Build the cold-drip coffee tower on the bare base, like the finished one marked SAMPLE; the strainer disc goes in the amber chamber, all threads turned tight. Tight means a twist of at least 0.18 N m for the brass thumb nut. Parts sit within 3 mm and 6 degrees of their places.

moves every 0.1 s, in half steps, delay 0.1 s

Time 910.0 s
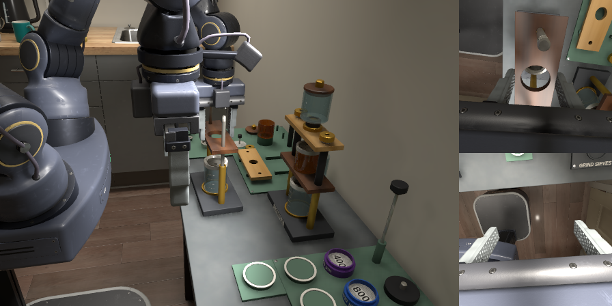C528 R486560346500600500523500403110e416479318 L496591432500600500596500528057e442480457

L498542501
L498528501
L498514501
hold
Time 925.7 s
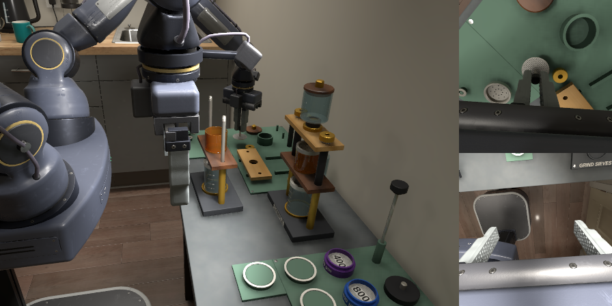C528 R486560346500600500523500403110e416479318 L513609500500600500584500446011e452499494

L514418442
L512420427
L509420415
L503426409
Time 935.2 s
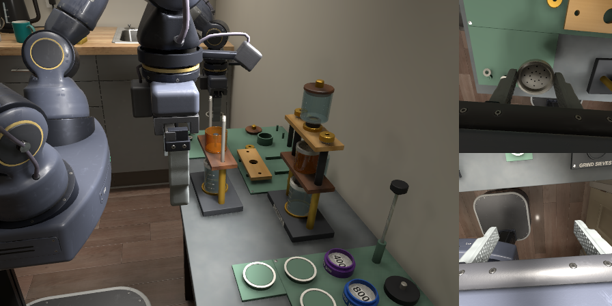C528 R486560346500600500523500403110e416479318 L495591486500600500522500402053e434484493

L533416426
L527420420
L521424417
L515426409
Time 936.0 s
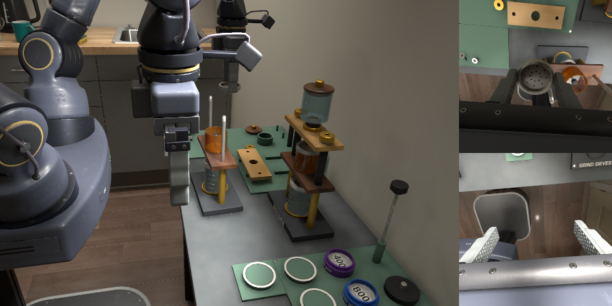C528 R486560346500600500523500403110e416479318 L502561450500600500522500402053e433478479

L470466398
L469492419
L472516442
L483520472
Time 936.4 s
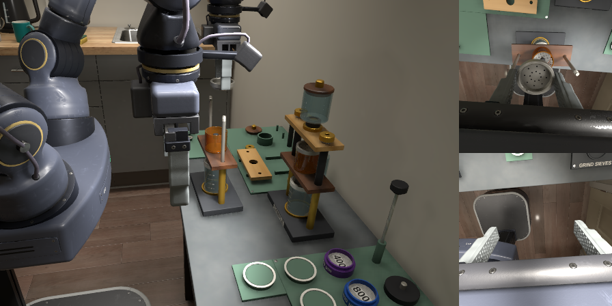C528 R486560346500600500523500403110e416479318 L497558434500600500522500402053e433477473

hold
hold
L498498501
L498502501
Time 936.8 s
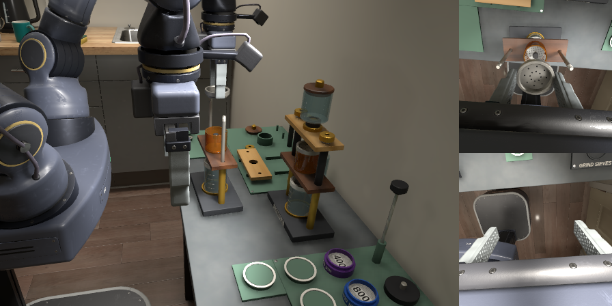C528 R486560346500600500523500403110e416479318 L496560432500600500522500402053e433477473

L498528501e513508504
L498560501
L498582501
L498584501
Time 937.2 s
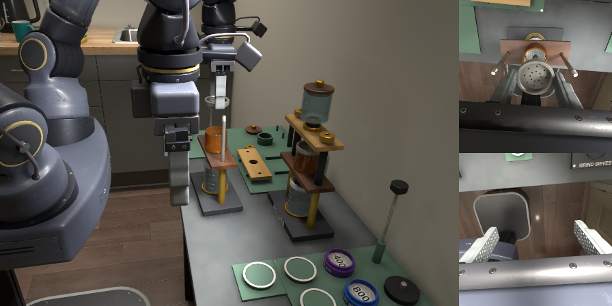C528 R486560346500600500523500403110e416479318 L496570432500600500522500402053e437479473

L498564501
L498542501
L498528501
L497522503
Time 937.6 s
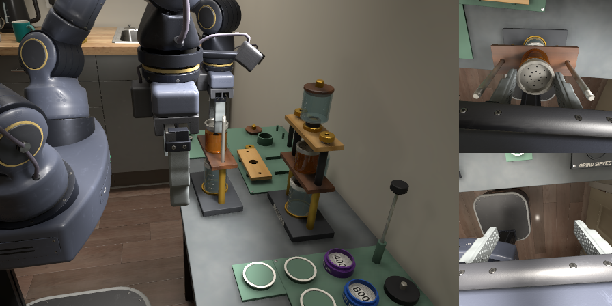C528 R486560346500600500523500403110e416479318 L496581432500600500522500402053e442481471

L498512501
L498504501
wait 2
L498502501500500500515
hold
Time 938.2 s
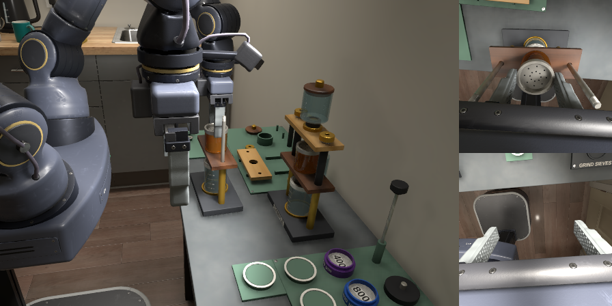C528 R486560346500600500523500403110e416479318 L496583432500600500522500402053e442482471

hold
hold
hold
hold
L501480502
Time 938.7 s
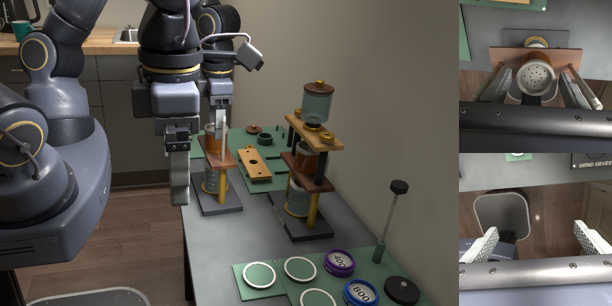C528 R486560346500600500523500403110e416479318 L496583432500600500522500402068e442482471

L506448508
L523430523501500496466
L546434544502500492500
L565458564503500488500
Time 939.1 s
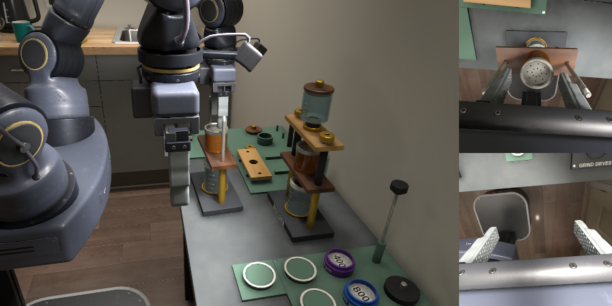C528 R486560346500600500523500403110e416479318 L499573435502600500522500402068e439480473

L579482574504500487500
L582508577504500487500
L581522575502500486500
L579532574502500484500
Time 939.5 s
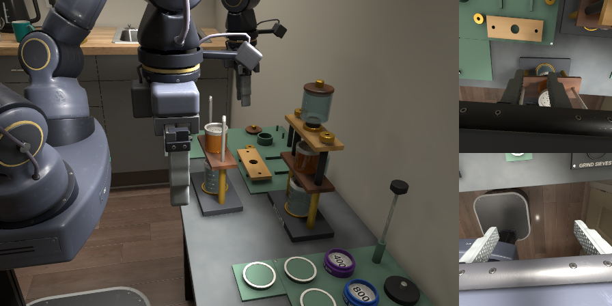C528 R486560346500600500523500403110e416479318 L515571449510599502522500402034e443484477

L581538575504500485500
L578542572504500487500
L577546573504500487500
L576548571502500486500
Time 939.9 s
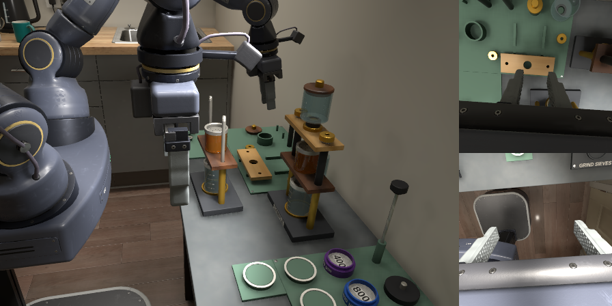C528 R486560346500600500523500403110e416479318 L534580466520598505522500402034e452491480

L574548569502500486500
L572552568504500487500e543560524
L573556566504500487500
L563556557501500488500
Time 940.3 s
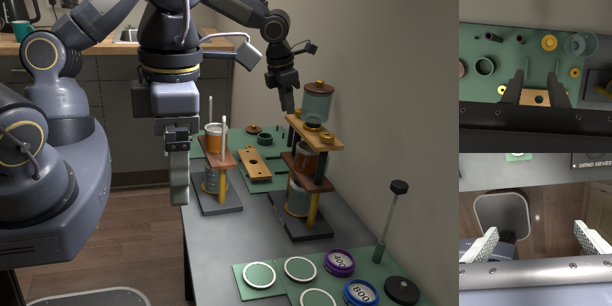C528 R486560346500600500523500403110e416479318 L549591480529596507522500402034e461503485

L550550545501500490500
L530534527502500492500
L513518512
hold
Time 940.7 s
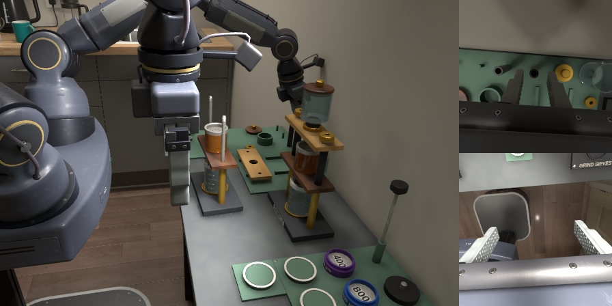C528 R486560346500600500523500403110e416479318 L557599487533594507522500402034e466512487

hold
hold
L498512499
L498528499
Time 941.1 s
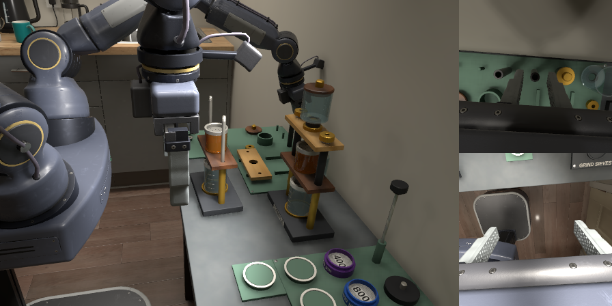C528 R486560346500600500523500403110e416479318 L557600486534594508522500402034e466512486

L498542499
L498544499
L498540501
L498536501
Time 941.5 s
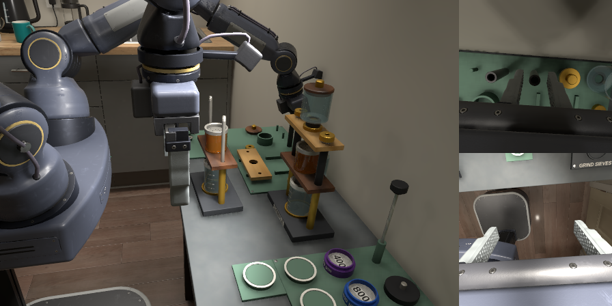C528 R486560346500600500523500403110e416479318 L557609486533594508522500402034e468516486

L498522501
hold
hold
L498498499500500500466
hold
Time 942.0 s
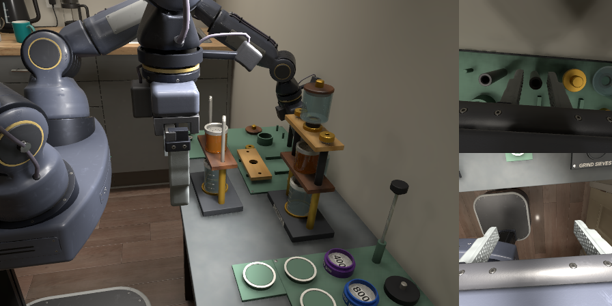C528 R486560346500600500523500403110e416479318 L557612486533594508522500402034e469518486

L498498499
hold
hold
hold
hold
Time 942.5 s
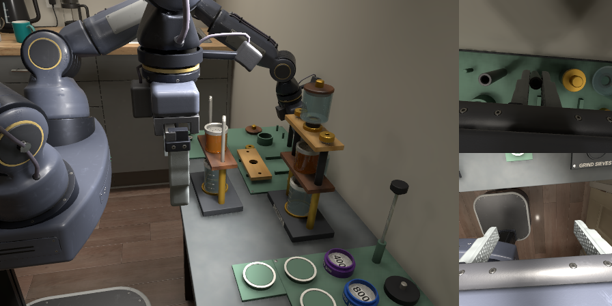C528 R486560346500600500523500403110e416479318 L557612486533594508522500402015e469518486

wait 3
L498472499
L496446499
L492428492
L484430483
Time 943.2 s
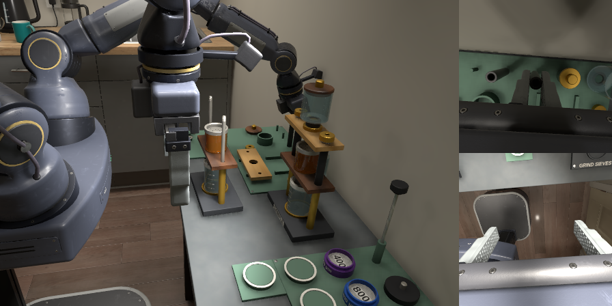C528 R486560346500600500523500403110e416479318 L556603486534594508522500402015e466513486

L472422467
L460416451
L449416438
L442424432
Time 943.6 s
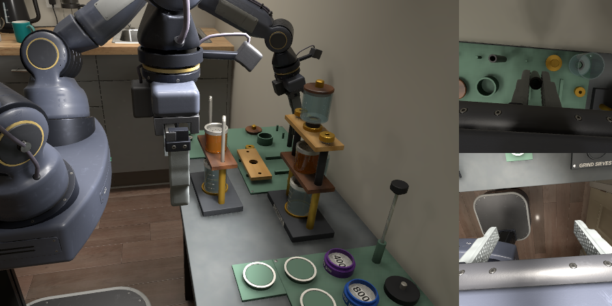C528 R486560346500600500523500403110e416479318 L549587477534594508522500402015e458499482

L441430429
L439432429e451446482
L436434424
L436438424
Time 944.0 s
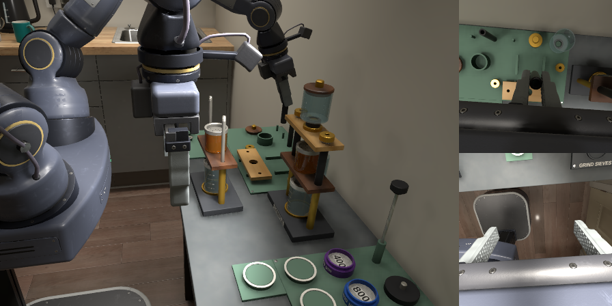C528 R486560346500600500523500403110e416479318 L535572460534594508522500402015e448487478

L437440422
L435442421
L433444421
L433446421
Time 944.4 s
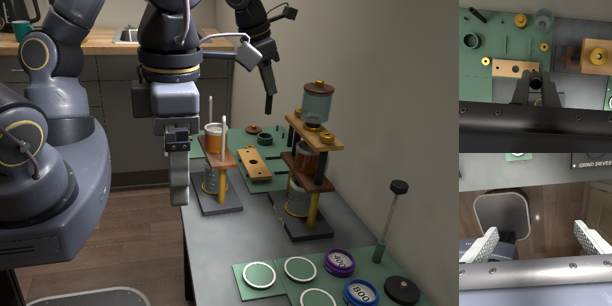C528 R486560346500600500523500403110e416479318 L524561446534594508522500402015e438479473

L433446421
L433448419
L430450416
L433458421
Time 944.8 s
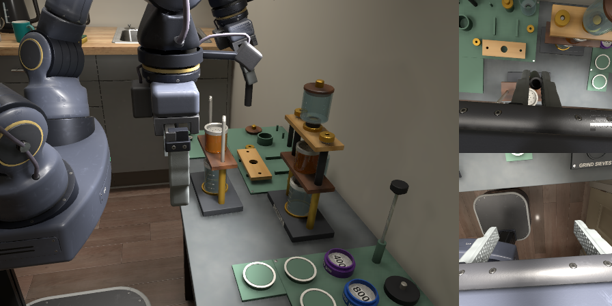C528 R486560346500600500523500403110e416479318 L510551429534594508522500402015e429474468

L442470432
L455484446
L475494470
hold
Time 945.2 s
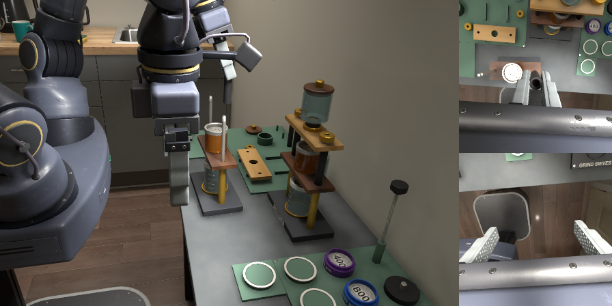C528 R486560346500600500523500403110e416479318 L501547417533594508522500402015e426472464

L498498501
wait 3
L497498503
hold
hold
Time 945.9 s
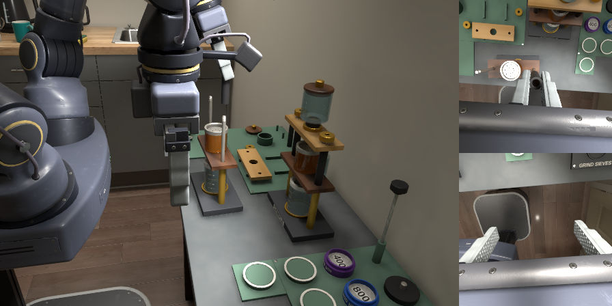C528 R486560346500600500523500403110e416479318 L501547417533594508522500402015e426472465

hold
L495514503
L495530503
L495532503501500498500
L498524501
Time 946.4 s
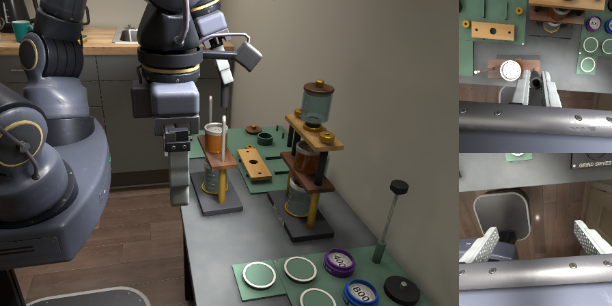C528 R486560346500600500523500403110e416479318 L501551418534594508522500402015e426472464

L496520499
L498520501
L498512501
hold
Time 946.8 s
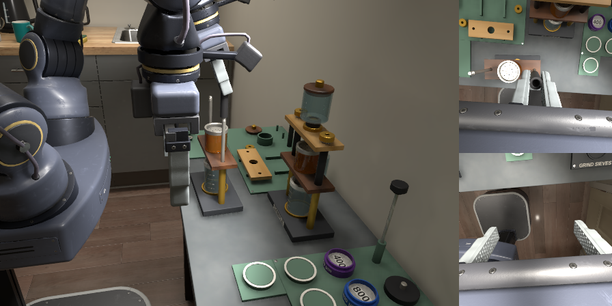C528 R486560346500600500523500403110e416479318 L501556418534594508522500402015e427473463

hold
hold
L498522501
L498548501
L498574501
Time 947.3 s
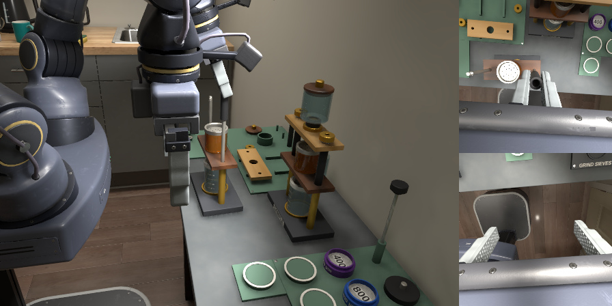C528 R486560346500600500523500403110e416479318 L501559418534594508522500402015e429473462

L498582501
L498582501
L498570501
L497550503
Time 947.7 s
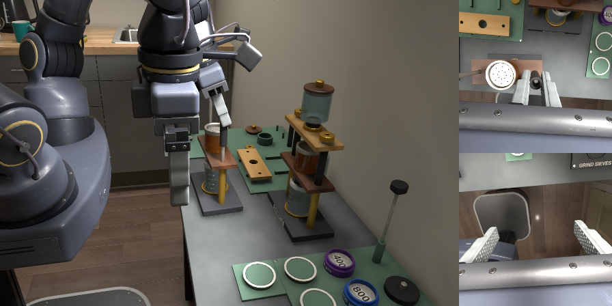C528 R486560346500600500523500403110e416479318 L501576418534594508522500402015e435476458

L497532503
L497514503
hold
hold
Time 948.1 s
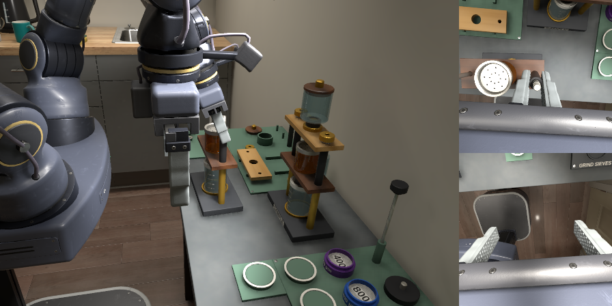C528 R486560346500600500523500403110e416479318 L501581418534594508522500402015e437477456

L497502503500500500515
hold
hold
L498500501
L498492499
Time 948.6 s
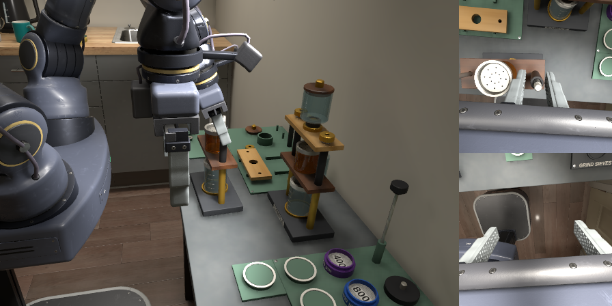C528 R486560346500600500523500403110e416479318 L501581418534594508522500402030e437477456

L498464499
L499434504
L507416519
L520420539500500500504
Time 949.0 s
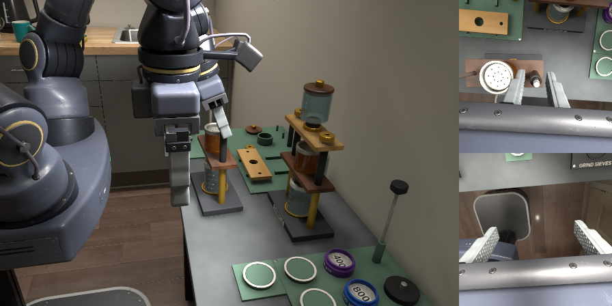C528 R486560346500600500523500403110e416479318 L501572418534594508522500402030e432475460

L538452565
L551488585
L556516597
L556526597e528520541
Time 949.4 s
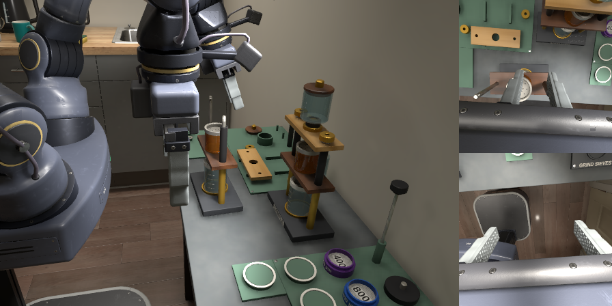C528 R486560346500600500523500403110e416479318 L510565432534594508522500402034e433476468

L555532594
L555536592
L554540590
L554542590500500500500
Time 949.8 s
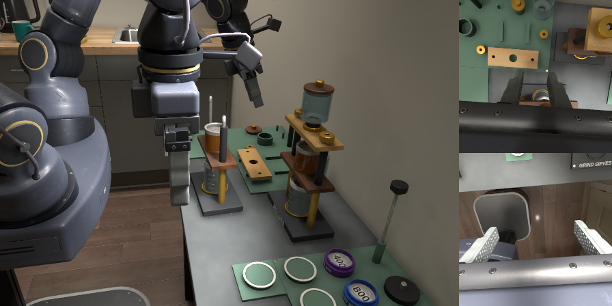C528 R486560346500600500523500403110e416479318 L522572451534594508522500402034e440481476

L555544592
L555544592
L552544589
L552544587
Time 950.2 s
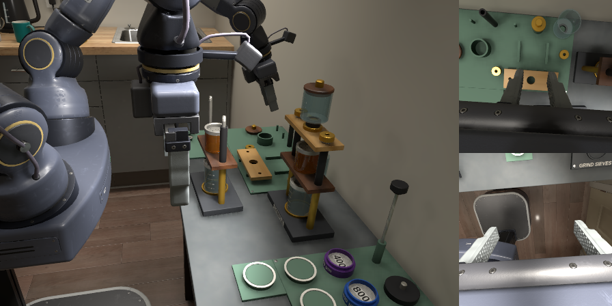C528 R486560346500600500523500403110e416479318 L533581469533594508521500402034e448489483

L552546587
L552546587
L552546587
L552546587
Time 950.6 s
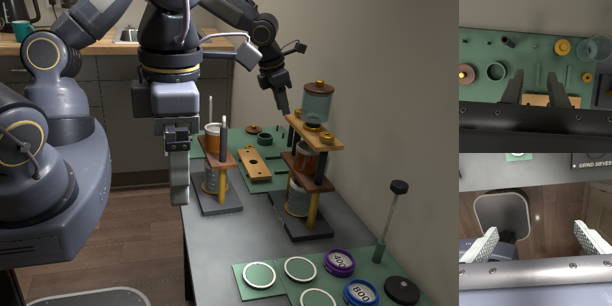C528 R486560346500600500523500403110e416479318 L545591487533594507522500402034e457501490

L544540574
L532530557
L519516530
hold
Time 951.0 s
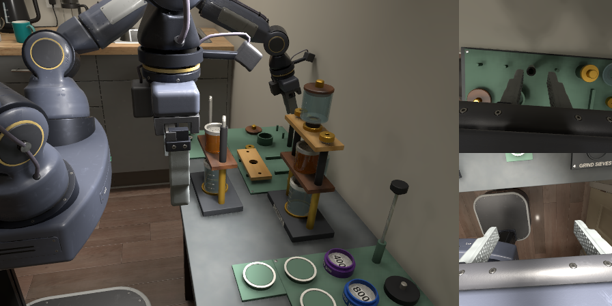C528 R486560346500600500523500403110e416479318 L554599502533594507522500402034e462512495

L498498499
L498496501500500500500
hold
L498498499
